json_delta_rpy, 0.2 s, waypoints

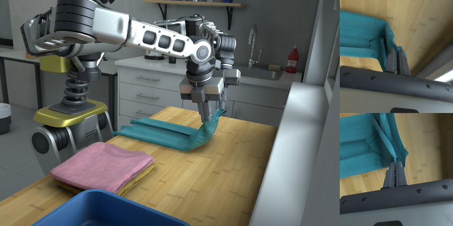R 523 -84 118, 13 31 -94, 99 -1 14, 2. L 525 63 117, 12 -31 -94, 99 0 13, 4. Base. Camera 737 -855 386, -37 87 -31, 91 41 6

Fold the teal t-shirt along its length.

{"right": {"position": {"x": -18.3, "y": 0.7, "z": 15.6}, "rotation": {"roll": -0.3, "pitch": -1.5, "yaw": 0.1}, "grip": 0.00}, "left": {"position": {"x": -18.7, "y": 0.4, "z": 15.6}, "rotation": {"roll": -0.3, "pitch": -1.6, "yaw": 0.0}, "grip": 0.00}}
